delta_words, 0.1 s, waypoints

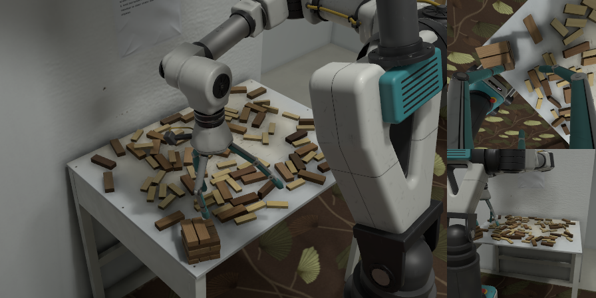R -8 789 907, 6 100 0, 43 -3 90, 145, tips 0 -50 200, 43 24 200, -119 69 177. Base. Camera 881, 1 59 81, 100 -1 0

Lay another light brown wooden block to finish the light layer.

R right 40 away 140 cw 38 open 1t500500499i500501499m501499501 B500500500
